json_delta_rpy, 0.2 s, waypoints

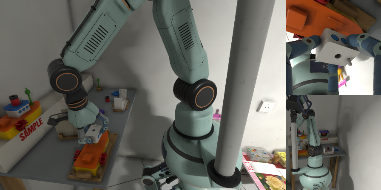R 321 126 112, -10 -22 -97, 1 -97 22, 47, tips 0 -31 146, 28 16 146, -28 15 146. Base. Camera 111 515 495, 8 -88 -46, -99 -11 5

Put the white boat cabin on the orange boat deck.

{"arm": {"position": {"x": 0.0, "y": 0.0, "z": -5.0}, "grip": 0.23, "thumb": {"thumb_x": 0.0, "thumb_y": 5.2, "thumb_z": -1.3}, "index": {"index_x": -9.9, "index_y": -3.4, "index_z": -3.0}, "middle": {"middle_x": 10.0, "middle_y": -3.9, "middle_z": -3.3}}}
